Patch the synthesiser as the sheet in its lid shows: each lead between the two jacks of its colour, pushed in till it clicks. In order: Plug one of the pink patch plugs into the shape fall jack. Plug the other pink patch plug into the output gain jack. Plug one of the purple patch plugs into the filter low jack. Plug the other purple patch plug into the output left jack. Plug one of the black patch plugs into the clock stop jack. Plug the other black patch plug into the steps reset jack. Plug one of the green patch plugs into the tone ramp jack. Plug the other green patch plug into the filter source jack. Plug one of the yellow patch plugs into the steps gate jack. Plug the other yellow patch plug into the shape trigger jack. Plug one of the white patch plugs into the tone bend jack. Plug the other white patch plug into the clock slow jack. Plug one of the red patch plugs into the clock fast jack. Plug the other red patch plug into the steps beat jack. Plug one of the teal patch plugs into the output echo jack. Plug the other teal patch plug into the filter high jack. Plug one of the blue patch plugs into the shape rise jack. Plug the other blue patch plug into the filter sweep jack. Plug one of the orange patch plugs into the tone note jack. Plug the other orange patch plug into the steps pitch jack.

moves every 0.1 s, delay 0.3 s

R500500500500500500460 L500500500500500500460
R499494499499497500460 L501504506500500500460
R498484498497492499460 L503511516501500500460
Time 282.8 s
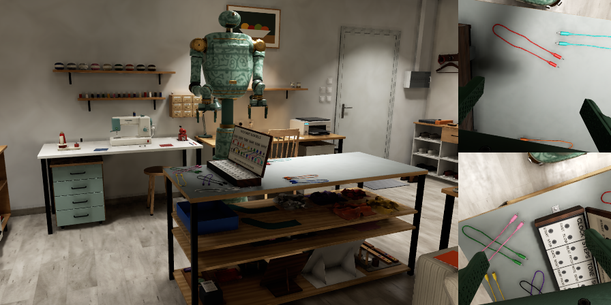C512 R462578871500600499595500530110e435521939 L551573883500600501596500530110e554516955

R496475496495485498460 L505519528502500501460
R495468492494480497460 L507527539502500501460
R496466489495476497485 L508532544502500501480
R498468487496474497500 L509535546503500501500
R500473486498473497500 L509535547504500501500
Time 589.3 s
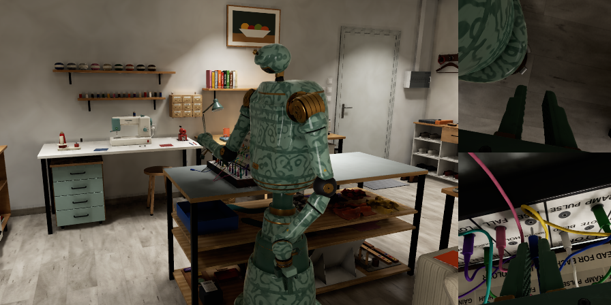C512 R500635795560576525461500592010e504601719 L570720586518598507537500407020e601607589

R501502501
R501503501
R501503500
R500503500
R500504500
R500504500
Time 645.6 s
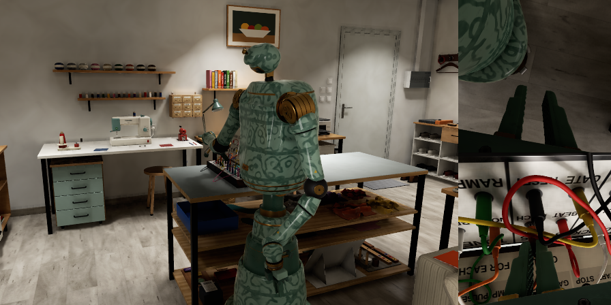C512 R500636829553574541439499579005e492594737 L560720581518598508540500408020e590607586

hold
hold
R500504502
R500507502
R500508502
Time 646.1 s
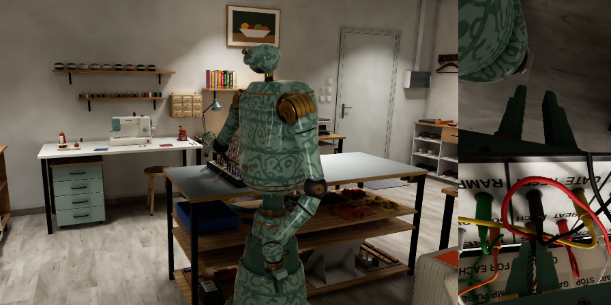C512 R500636829553575540439500579005e492594738 L560720581518598508540500408020e590607586

hold
hold
R501506501
R501504501
R501503501
hold
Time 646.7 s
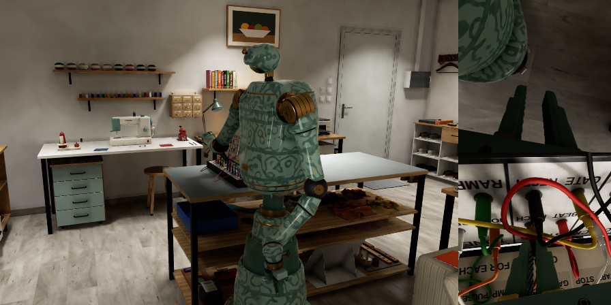C512 R500636829553574541439500579005e492594738 L560720581518598508540500408020e590607586

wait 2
R500502500
R500503500
R500505500
R500508500
R500510500
R500512500
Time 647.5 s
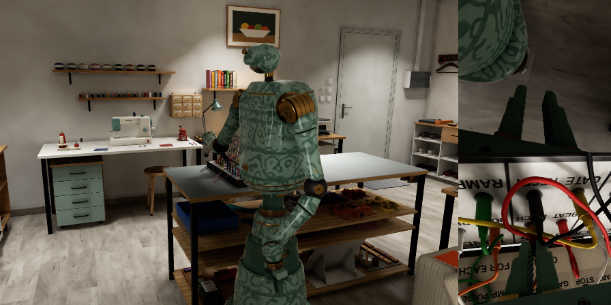C512 R500636829553574541439500579005e492594737 L560720581518598508540500408020e590607586

R500514500
R500516500
R500518500
R500521500
R500502502499500501500
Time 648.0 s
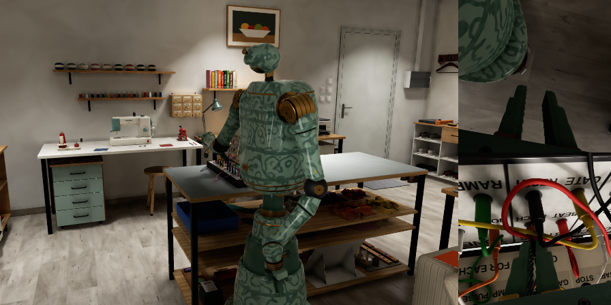C512 R500636829554573542439499579005e492594738 L560720581518598508540500408020e590607586

R500500502498500501500
hold
hold
hold
hold
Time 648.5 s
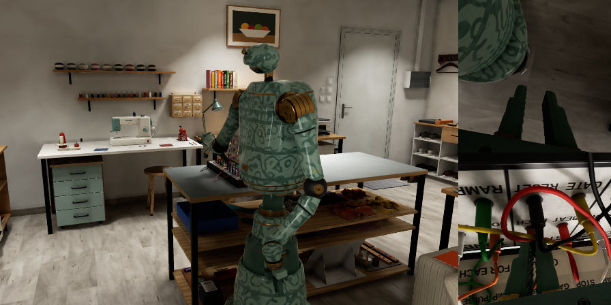C512 R499637829554574540439501580005e492594737 L560720581518598508540500408020e590607586

R501502501500499501500
R501505501
R501506501500500501500
hold
hold
R501504501
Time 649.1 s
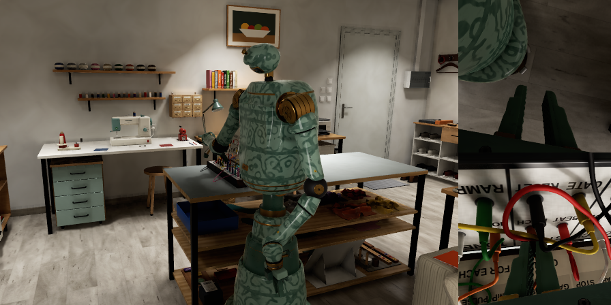C512 R500637829553574541439500579005e492594737 L560720581518598508540500408020e590607586

R501503501499500501515
hold
hold
hold
R499498499501500500520
R495492496
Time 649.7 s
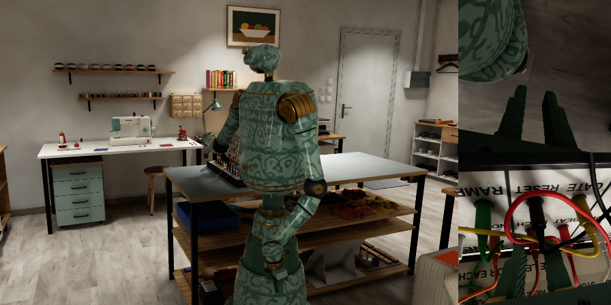C512 R500638829552575540439500579020e492594738 L560720581518598508540500408020e590607586

R490484492
R482474487
R474465483499499500500
R469459487499496500500
R466455494500493499500
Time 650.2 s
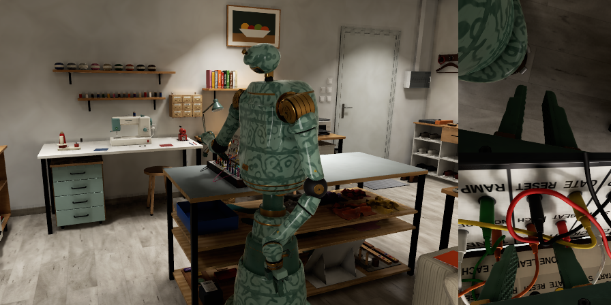C512 R497633827552575541439499579040e488593734 L560720581518598508540500408020e590607586

R466454502500491499500e482485502
R465454508500488500500e485483508
R465454511500487500500e484481510
R465454511500487500500e484479511
R466456510500487500500e485478512
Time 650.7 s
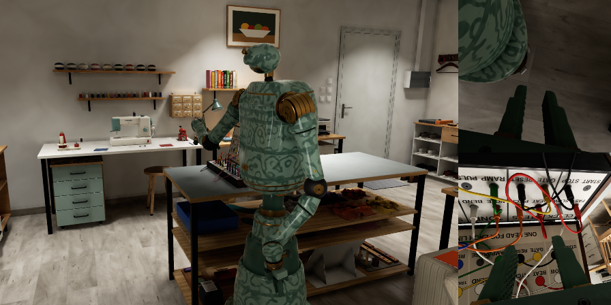C512 R479610823547575547430500571040e476586732 L560720581518598508540500408020e590607586

R469459510500488500500e487477511
R476467508500491500500e490481509
R484478505500494500500
R492489502
hold
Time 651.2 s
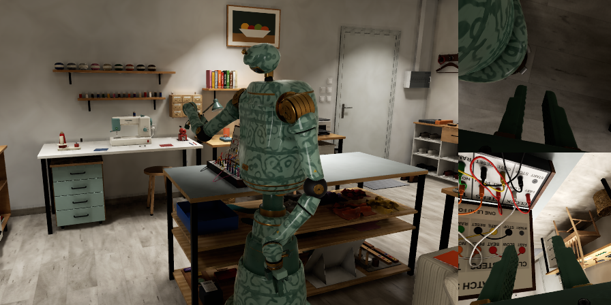C512 R461586828535575556415500553040e468574737 L560720581518598508540500408020e590607586

hold
hold
R500500500500499500500
hold
hold
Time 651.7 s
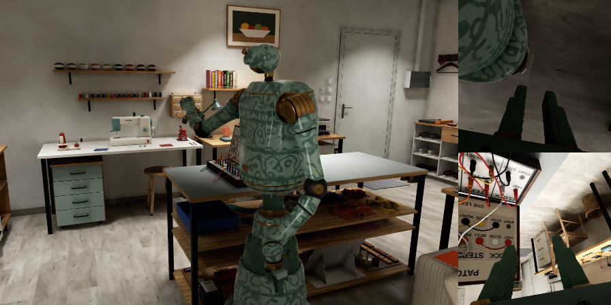C512 R458582829533575558413500550040e467573738 L560720581518598508540500408020e590607586

hold
hold
hold
hold
hold
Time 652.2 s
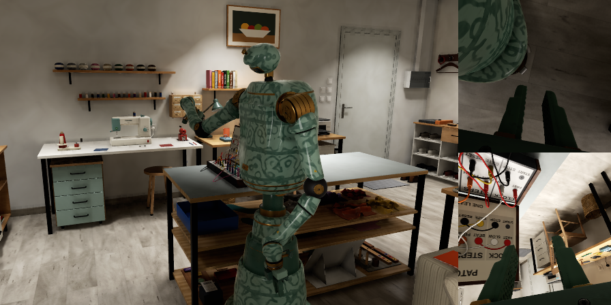C512 R458582829533575558413500549040e467573738 L560720581518598508540500408020e590607586

hold
hold
hold
hold
hold
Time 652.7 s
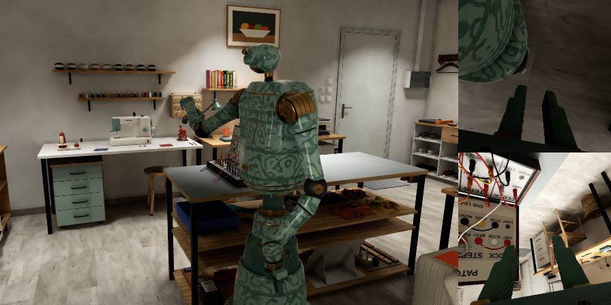C512 R458582829533575558413500549040e467573738 L560720581518598508540500408020e590607586

done
